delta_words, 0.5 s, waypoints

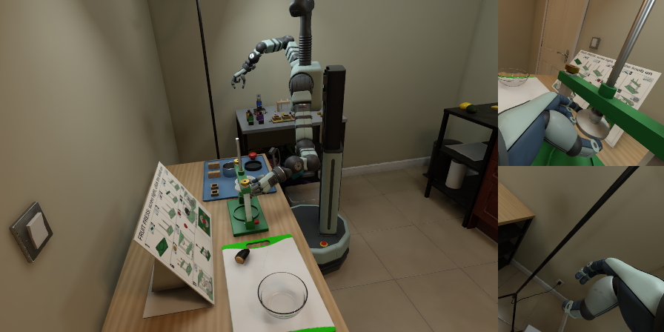R -94 375 1891, -7 99 -9, -100 -7 -1, 40, tips 12 13 104, 20 66 105, 6 66 105, -8 34 55. L -50 552 919, -90 38 21, 23 1 97, 35, tips 11 -6 104, 13 -72 105, 5 -37 62, -9 -34 55. Base. Camera 1529, -3 45 89, 100 7 0

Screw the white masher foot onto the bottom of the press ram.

R left 1 away 1 tipaway 0 close 1t500500500i500500500m500501500r500500500 L left 1 up 3 away 5 ccw 31 tipright 6 close 23t503478498i501522497m500500495r500500496 B500500500
